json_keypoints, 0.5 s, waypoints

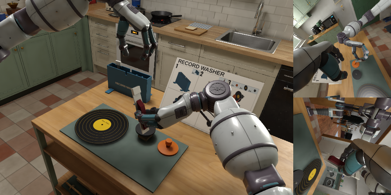R 632 115 225, 2 92 -40, -100 3 3, 17, tips 22 38 153, 29 75 155, 6 78 155. L 693 216 409, 1 1 -100, -32 95 0, 44, tips 21 -25 153, 30 -90 154, 6 -90 154. Base. Camera 138 -236 698, 68 48 -55, 60 -80 5
{"right": {"points": [629.8, 4.8, 273.1, 650.4, 114.3, 224.8, 613.0, 115.5, 226.0], "thumb": [21.9, 38.4, 152.5], "index": [29.0, 74.7, 154.7], "middle": [5.5, 77.6, 154.5]}, "left": {"points": [692.3, 215.1, 528.8, 683.1, 246.5, 409.0, 703.5, 185.3, 408.7], "thumb": [21.4, -25.4, 152.8], "index": [30.1, -90.3, 154.4], "middle": [5.7, -90.1, 154.1]}, "base": [0.0, 0.0, 0.000]}

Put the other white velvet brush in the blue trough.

{"right": {"points": [630.6, -2.0, 271.7, 640.8, 118.0, 267.3, 618.3, 117.8, 267.5], "thumb": [22.9, 59.4, 146.5], "index": [28.9, 59.4, 149.4], "middle": [6.0, 69.8, 151.4]}, "left": {"points": [630.0, 136.8, 555.0, 629.3, 169.8, 435.2, 630.0, 105.1, 434.9], "thumb": [21.3, -25.5, 152.8], "index": [30.1, -90.4, 154.4], "middle": [5.7, -90.3, 153.9]}, "base": [-0.1, 0.0, 0.000]}
